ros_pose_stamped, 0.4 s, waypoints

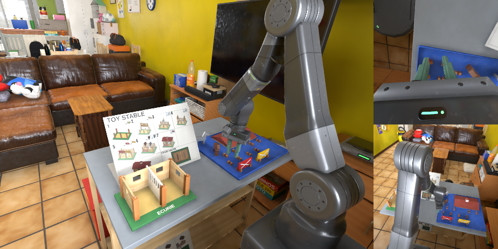R 446 -114 882, 0 1 -100, 95 30 0, 28. Base. Camera -46 508 1383, 73 -53 -44, -57 -82 6
pose: {position: {x: 0.4462, y: -0.1137, z: 0.8823}, orientation: {x: -0.590, y: -0.807, z: -0.004, w: 0.002}}
gripper: {position: 0.0277}
base: {forward: 0.0000, left: 0.0000, turn_left: 0.000}

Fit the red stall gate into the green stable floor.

pose: {position: {x: 0.4366, y: -0.2107, z: 0.8495}, orientation: {x: -0.693, y: -0.721, z: 0.002, w: 0.000}}
base: {forward: 0.0000, left: -0.0001, turn_left: 0.000}
